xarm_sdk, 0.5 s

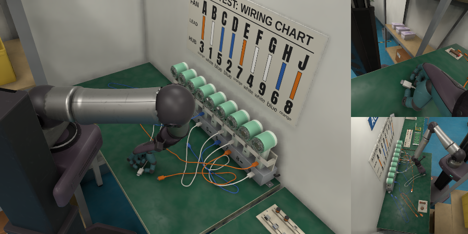R 214 -185 1, -34 5 -94, 13 99 1, 16, tips 18 26 106, 17 69 108, 6 44 74, -10 40 66, -22 39 59. Base. Camera -459 -472 901, 73 17 -66, 24 -97 1
arm.set_servo_cartesian([214.5, -184.9, 1.3, 179.6, -20.2, 172.9])
arm.set_gripper_position(139)
arm.move_thumb(17.6, 25.5, 106.3)
arm.move_index(17.2, 68.8, 107.6)
arm.move_middle(6.3, 43.7, 74.5)
arm.move_ring(-10.2, 39.9, 65.8)
arm.move_little(-21.5, 39.3, 59.3)
base.move(0.0, 0.0, 0.0)

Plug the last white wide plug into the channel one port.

arm.set_servo_cartesian([214.2, -184.5, -2.7, 179.7, -20.1, 173.0])
arm.set_gripper_position(80)
arm.move_thumb(17.6, 30.5, 106.3)
arm.move_index(17.2, 63.8, 107.6)
arm.move_middle(6.4, 43.1, 74.5)
arm.move_ring(-10.2, 39.8, 65.8)
arm.move_little(-20.9, 39.5, 59.4)
base.move(0.2, -0.2, 0.0)
